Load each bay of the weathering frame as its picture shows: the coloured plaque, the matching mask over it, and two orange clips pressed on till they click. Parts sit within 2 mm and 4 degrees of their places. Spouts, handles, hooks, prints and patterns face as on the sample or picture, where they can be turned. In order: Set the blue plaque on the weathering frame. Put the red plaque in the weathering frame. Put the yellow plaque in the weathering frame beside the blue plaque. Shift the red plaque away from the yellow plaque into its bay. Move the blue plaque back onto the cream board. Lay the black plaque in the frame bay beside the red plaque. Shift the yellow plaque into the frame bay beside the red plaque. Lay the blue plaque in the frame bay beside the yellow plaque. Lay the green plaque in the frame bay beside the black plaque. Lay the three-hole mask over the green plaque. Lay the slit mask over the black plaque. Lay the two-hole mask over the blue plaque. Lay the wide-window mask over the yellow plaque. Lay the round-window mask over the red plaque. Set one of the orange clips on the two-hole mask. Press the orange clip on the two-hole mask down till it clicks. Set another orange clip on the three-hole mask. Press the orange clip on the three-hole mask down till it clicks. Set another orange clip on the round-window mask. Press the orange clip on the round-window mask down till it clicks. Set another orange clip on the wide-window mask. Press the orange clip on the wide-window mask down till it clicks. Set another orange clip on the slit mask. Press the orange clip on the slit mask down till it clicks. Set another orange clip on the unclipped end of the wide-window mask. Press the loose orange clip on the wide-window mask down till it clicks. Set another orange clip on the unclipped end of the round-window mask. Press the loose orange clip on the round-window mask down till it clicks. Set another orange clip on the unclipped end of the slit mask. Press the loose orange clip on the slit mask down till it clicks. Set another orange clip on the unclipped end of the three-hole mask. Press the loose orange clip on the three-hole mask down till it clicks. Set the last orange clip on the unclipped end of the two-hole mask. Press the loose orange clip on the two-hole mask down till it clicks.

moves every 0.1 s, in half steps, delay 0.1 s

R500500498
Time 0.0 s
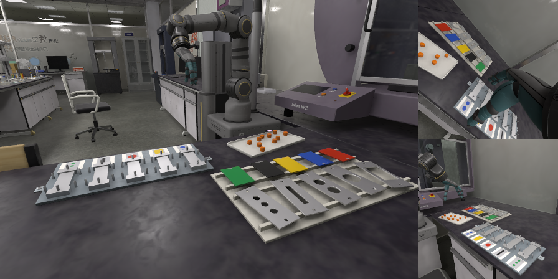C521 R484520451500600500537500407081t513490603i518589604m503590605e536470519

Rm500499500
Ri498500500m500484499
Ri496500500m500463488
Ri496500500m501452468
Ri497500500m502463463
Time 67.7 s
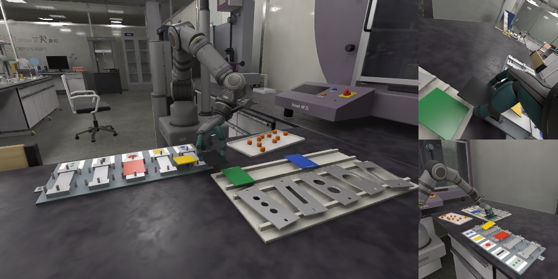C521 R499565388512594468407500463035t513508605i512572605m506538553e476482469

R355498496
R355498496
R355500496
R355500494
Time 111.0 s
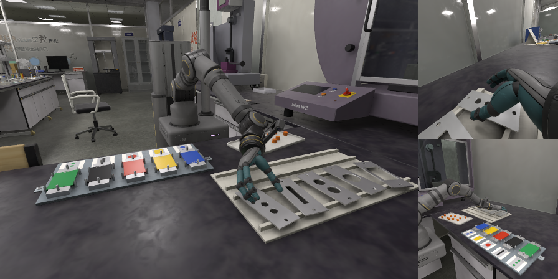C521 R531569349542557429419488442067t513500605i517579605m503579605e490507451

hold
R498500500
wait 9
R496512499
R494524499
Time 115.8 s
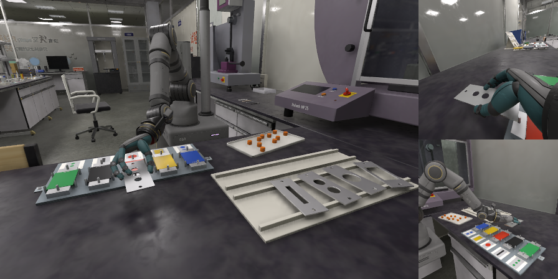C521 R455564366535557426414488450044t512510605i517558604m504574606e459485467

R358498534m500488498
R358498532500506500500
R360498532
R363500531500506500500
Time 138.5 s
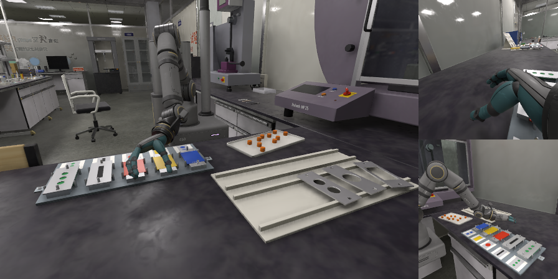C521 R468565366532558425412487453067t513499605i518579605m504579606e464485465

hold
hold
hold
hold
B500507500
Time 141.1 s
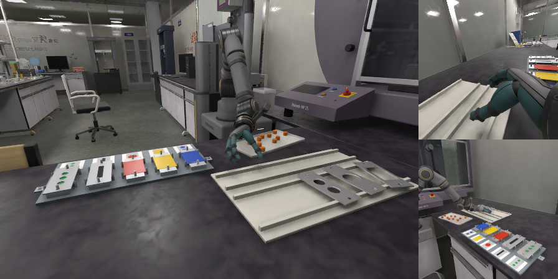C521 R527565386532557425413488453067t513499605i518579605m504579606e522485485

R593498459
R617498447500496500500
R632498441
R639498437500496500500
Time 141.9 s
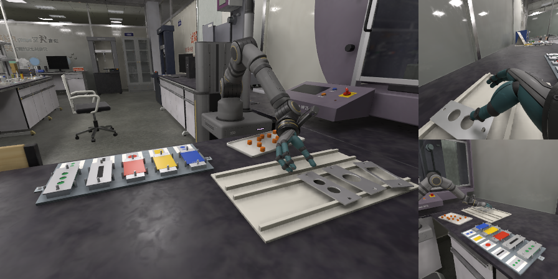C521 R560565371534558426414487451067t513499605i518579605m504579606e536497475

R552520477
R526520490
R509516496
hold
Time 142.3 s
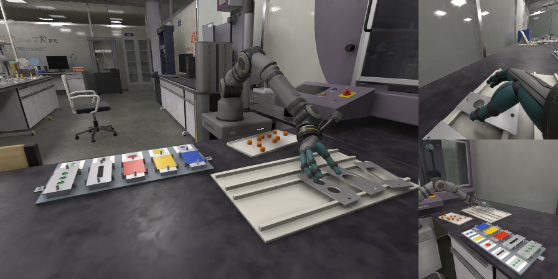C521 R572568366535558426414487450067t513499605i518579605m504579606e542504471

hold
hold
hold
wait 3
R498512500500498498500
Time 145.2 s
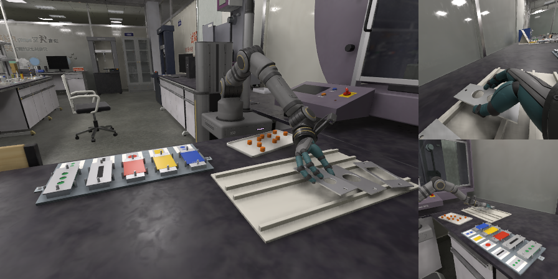C521 R568568368536557426415488449044t514509605i518559605m503573606e540503472

R377480563500504500500e441432545
R372490566t499511499m501489498e441440545
R372494568500504500500t499509500i500501500m501490499
R371496568502504501500t498507500i500503500
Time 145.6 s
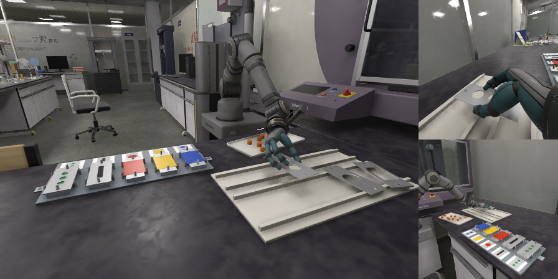C521 R549564378535557425414488451044t513509604i518558605m503573606e531492478

R370498567502504501500t498507500m501491499
R370498567t499509499m501490498
R372498566500504500500t500513499i500498500m501489498
R372498566500504500500t500514499
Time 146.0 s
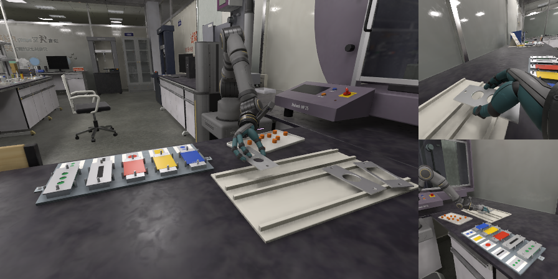C521 R529564388533557425413488452046t512507605i518560605m503572606e524484486

R372498566500504500500i500497499
R370498567500504500500
R372498568502504500500
R374502566502504500500
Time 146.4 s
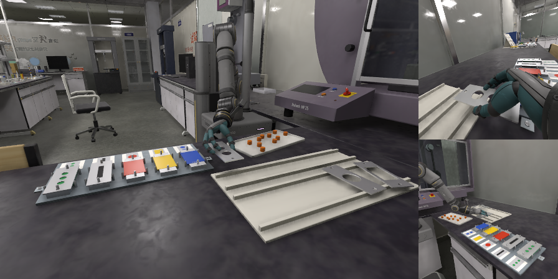C521 R508564399532557424412488454044t512508605i518557604m504572606e517480493

R381504562
R403512550
R431518537500502500500
R460522522
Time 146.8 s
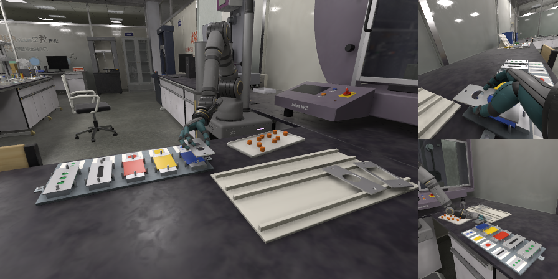C521 R490565408531557424411488455044t512508605i518557604m504572606e511479499

R482520509
R494514501
hold
hold
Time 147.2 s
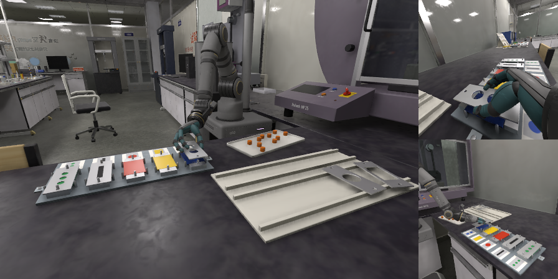C521 R487568410530557424411488456044t512508605i518557604m504572606e508480498

R500500500
hold
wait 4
R500504498
R500506498
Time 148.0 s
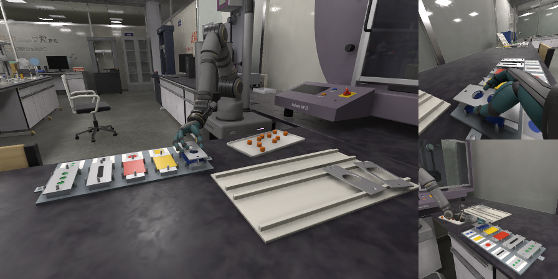C521 R487568410530557424411488456044t512508605i518557604m504572606e508480498

R500510498498500500500
R502510500
R502510500t501514499m500488498
R500510500
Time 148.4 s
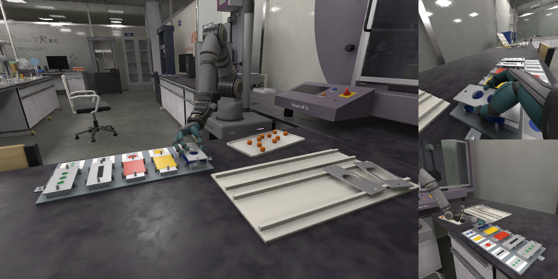C521 R487569410530557423411488456044t512508605i518557604m504572606e507481497

hold
R500504500
hold
hold
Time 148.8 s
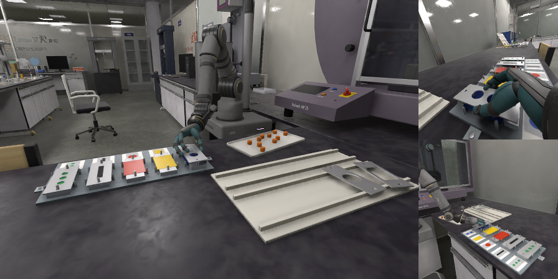C521 R487570410530557423411487456044t513508605i518557604m503572606e507482496

hold
Rt499513499
hold
hold
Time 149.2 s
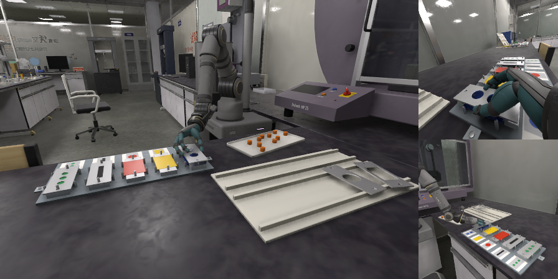C521 R487570410530557423411487456044t513508605i518557604m503572606e507482496

R500500498
hold
R500504498500498500500
R500508498
R500512500
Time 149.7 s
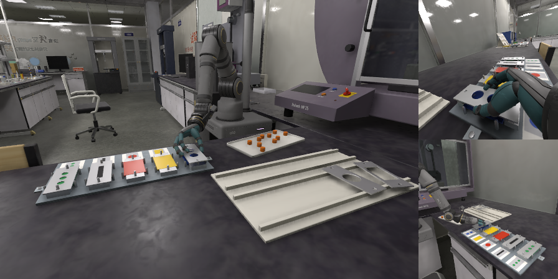C521 R487571410530557423411487456044t513508605i518557604m503572606e507482496

R500514500
R500512500
R500510498
R500506498t498512499i500501501m501489498
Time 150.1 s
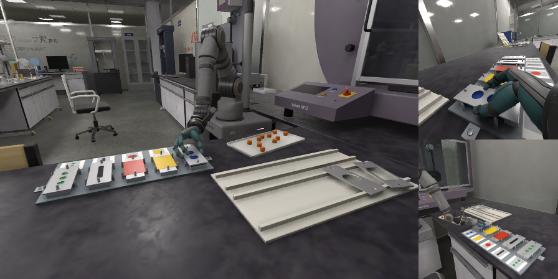C521 R487573410531557423411487455044t513508605i518557604m503572606e506483494

hold
hold
Rt499509499m500491499
Rt500503500m500497500
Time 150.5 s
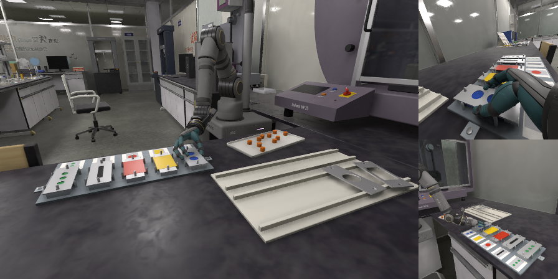C521 R487573410531557423411487455045t513508605i518558605m503572606e505484494

Rt500499500m500501500
Rt500499500i500501500
Rt500498500i500502500m500502500
Rt500498500i500503500m500502500
Rt500495500i500508500m500506500
R500500500t500491500i500519501m500510500
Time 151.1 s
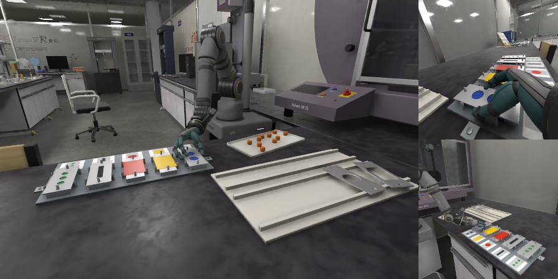C521 R487573410531557423411487455050t513505605i518560605m503575606e505484494

Rt500494500m500507500
Ri500513500m500502499
R502496500m500498500
R512476497m500498500
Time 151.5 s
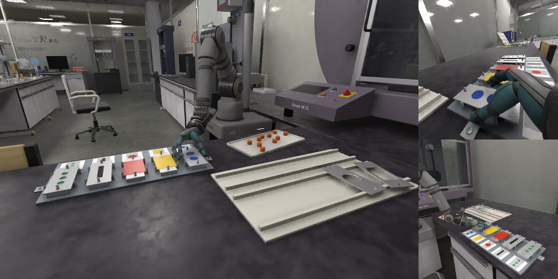C521 R487574410531557423411487455070t513498605i518579606m503582606e505484494

R525456494m500499500
R562450485500502500500
R598460478
R627474471
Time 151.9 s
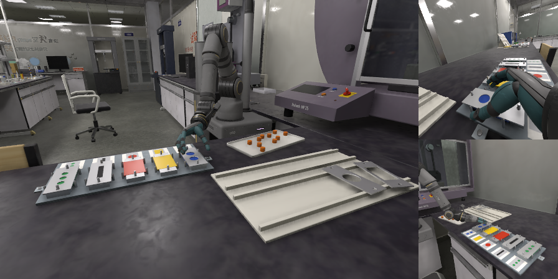C521 R492568409530556423411487456069t513498605i518580605m503580606e509481496

R639488470500502500500
R643494469500504498500
R645498469
R645498469e542514469
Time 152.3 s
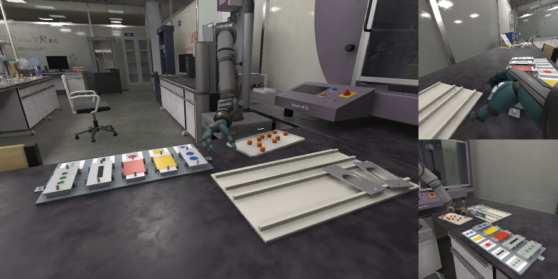C521 R513565404529556423411487457069t513498605i518580605m503580606e518479495

R645500469500502500500
R643500469500502500500
R643500469500504500500
R643500469
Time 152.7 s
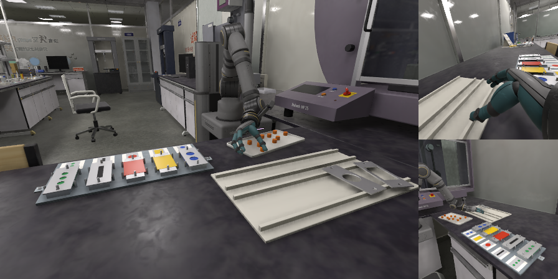C521 R536565399528556422410487458069t513498605i518580605m503580606e525481490

R645500469
R645498469500502500500
R645498469500502498500
R643498469498504499500
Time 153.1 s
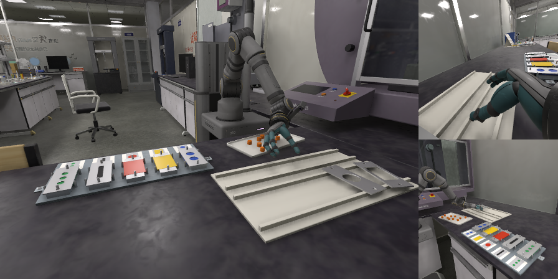C521 R558565394527556422409487460069t513498605i518580605m503580606e533486484

R643500469
R643500469
R643498469500502500500
R643498469500502500500
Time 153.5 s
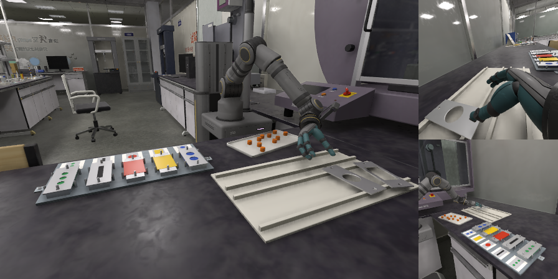C521 R581565388526555421409487462069t513498605i518580605m503580606e543495478

R643498469
R639500470498502499500
R631504472498502499500
R603512477
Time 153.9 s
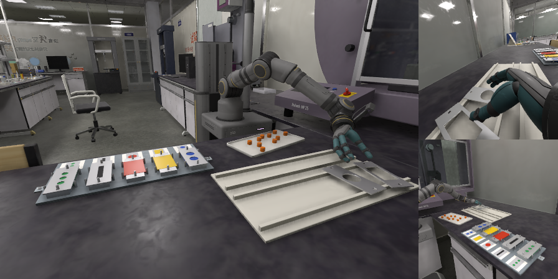C521 R604565384525555420408488463069t513498605i518580605m503580606e557509474

R572518484
R539520491
R517518494
R505512497
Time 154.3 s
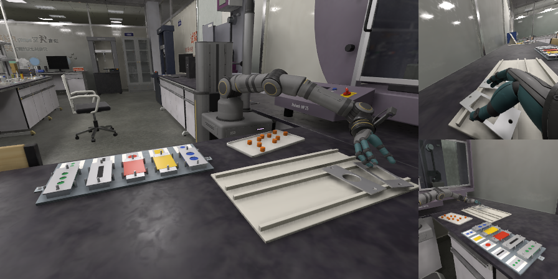C521 R616568381524555420408488463069t513498605i518580605m503580606e568526476

hold
hold
hold
hold
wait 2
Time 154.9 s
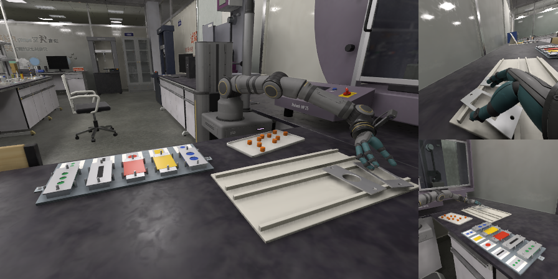C521 R616569381525555420408488463069t513498605i518580605m503580606e569528477

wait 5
R496512499500502500500
R496524499
R498530500
R498528500
R498518500
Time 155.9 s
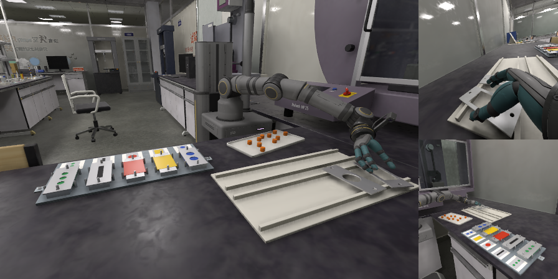C521 R616572381524555420408488464069t513498605i518580605m503580606e570530477

hold
hold
hold
hold
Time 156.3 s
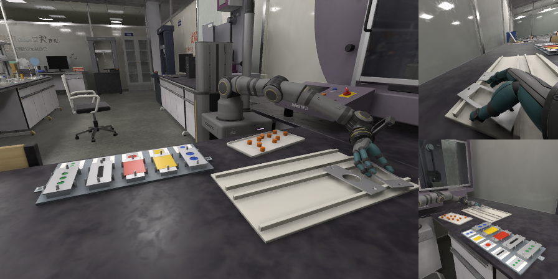C521 R616574381524555420408488464069t513498605i518580605m503580606e570532477

Rt500505500i500494500m500495500
Rt500511500i500489500m500489500
Rt500511500i500488500m500488500
Rt500501500i500499500m500500499
Rt500504500i500499500m500500499
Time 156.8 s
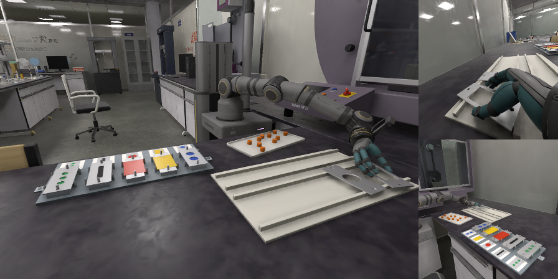C521 R616574381524555420408488464053t513505605i518569605m503573606e570532477

Rt500510500i500497500m500498499
Rt500513500i500493500m500496500
Rm500495500
R494486499t500512498i500493499m500490499
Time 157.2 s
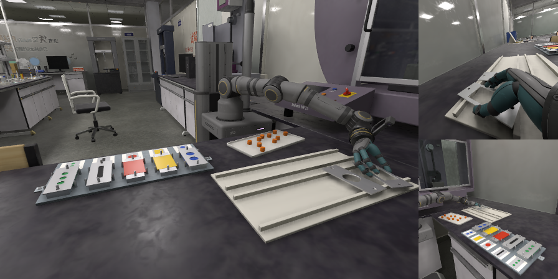C521 R616574381524555420408488464049t513510605i518566605m503576605e570532477

R486460501i500494499m501488499
R458444504500498500500
R418442510500496500500t499511499i500497500m501486499
R380458515500494500500t499512499
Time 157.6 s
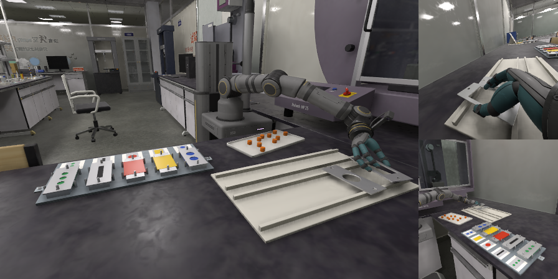C521 R613569381524554420408488464045t514510604i518560605m503575605e568526476

R355474521500494500500e389370494
R345488523502494500500
R343496524502494500500
R343498524502494500500m500489499
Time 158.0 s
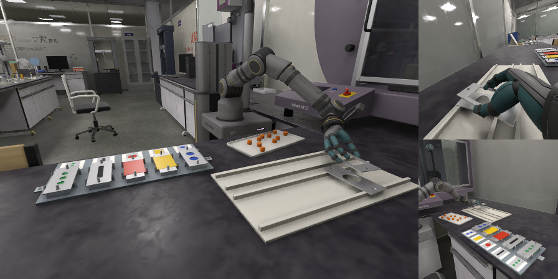C521 R591564384527554420409488460044t513510604i518558605m503575606e552505474

R343500524502494501500t500512499i500501500
R343500524502494501500t500511499m501490499
R345500523502494501500m501489498
R345500523500494500500t499510499m501488498
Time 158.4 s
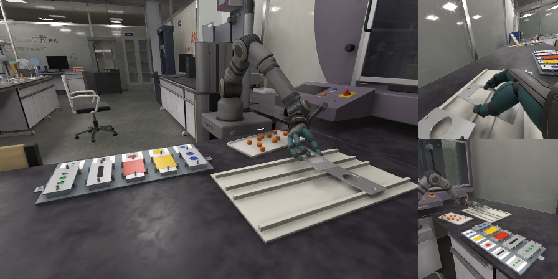C521 R567564387530554422411487457045t513510604i518559605m503575606e538493479

R345500523500494500500t499512499i500499500m501487498
R345500523502492500500
R345500523
R347500523502494500500
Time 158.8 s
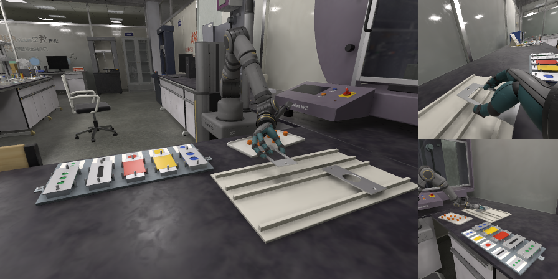C521 R543564391533554423413487453044t513510605i518559605m504575606e528485485

R347498523500494500500m500488498
R347498521500494500500t500512499
R347498521500492500500e429494530
R345500521t500511499i500501500m500489499
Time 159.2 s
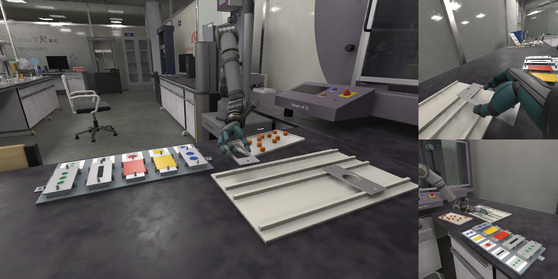C521 R519564394536554424414488450044t513510605i518558605m503575606e519482490

R347498521500492500500m501490499
R347498523500492502500
R347498523500492502500m501488498
R347500523500492502500t500513499i500499500
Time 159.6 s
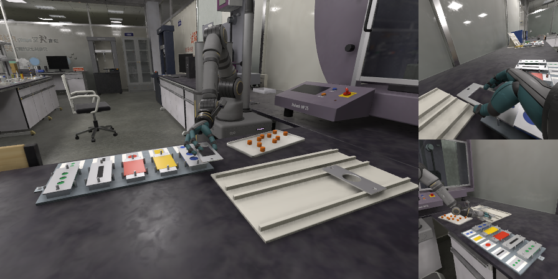C521 R495564398539554426416488447045t513510605i518559605m503575606e508482495

R351502522500492500500
R367508520
R397516515
R433520510m500489499
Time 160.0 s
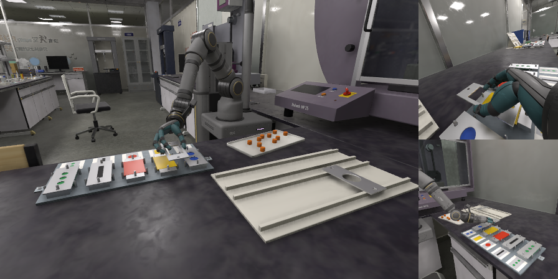C521 R472564401542554427418488444044t513510605i518558605m503575606e496486498

R464522505t499512499i500501500
R484518502t499511499
Rm501489498
R500506500m501487498
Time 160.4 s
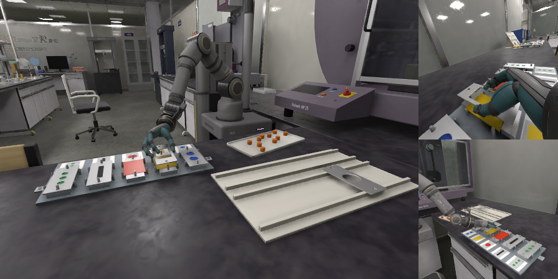C521 R466567402542554427419488443044t513510605i518559605m503575606e491489498

Rt500512499i500499500
R502500500500498500500
hold
hold
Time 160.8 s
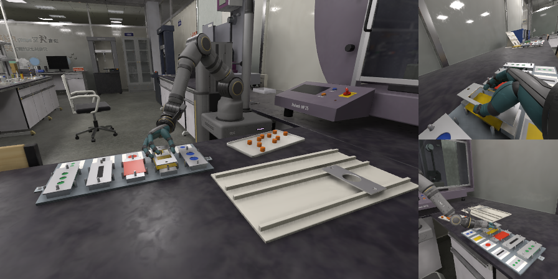C521 R466568402542554427419488443044t513510605i518558605m503575606e490490498

Rm501488498
R502500500
hold
Rt499511499i500501500m500489499
R504502499
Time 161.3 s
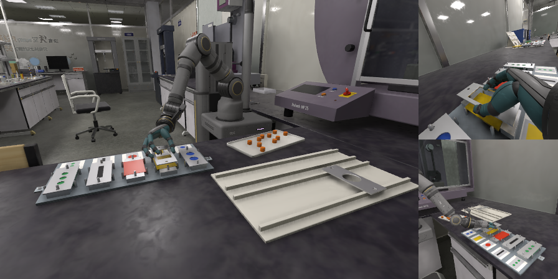C521 R466568402543554428419488443044t513510605i518558605m504575606e490490498

Rm500489498
Rm501488498
Rt499513499i500499500m501487498
hold
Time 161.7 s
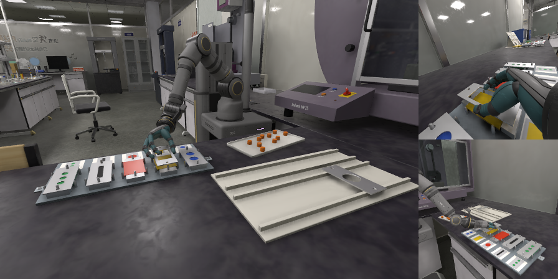C521 R466568402543554428419488443045t513510605i518559605m503575606e490490498

hold
hold
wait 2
R502500501500502502500
R505502503t500512498m501489498
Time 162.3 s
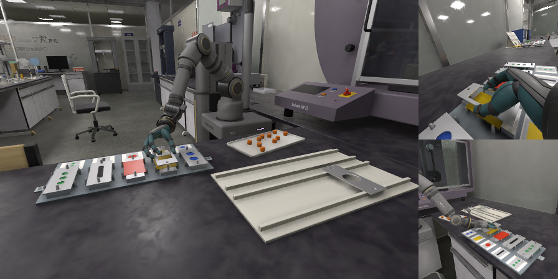C521 R466568402543554428419488443044t513510605i518558605m503575606e490490498

R505506503
R502508501
R500510500t500511499i500501500
R500510500t500510500i500502500m500489499
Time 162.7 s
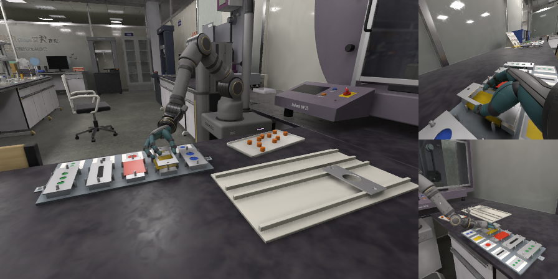C521 R467569402542555427419487443044t513510604i518558605m504575605e491490498

hold
R501504498t500510499m500488498
Rt500513498i500499499
Rm500487498
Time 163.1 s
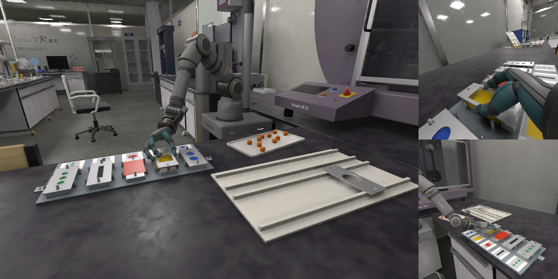C521 R467570402542555427419487443045t513510605i518560605m503575605e490491497

R500500500
Ri500499500
hold
hold
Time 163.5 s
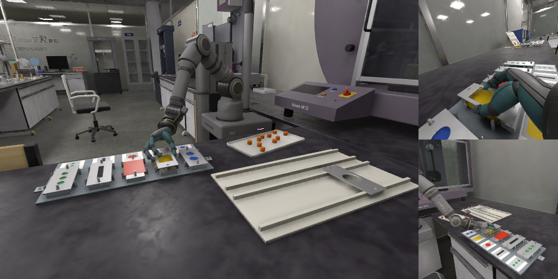C521 R466570402542555427419487443044t513510604i518558604m503575605e490491497

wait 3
Rt499512499i500501500m501488498
hold
hold
R500502498
R500506498
R500512498
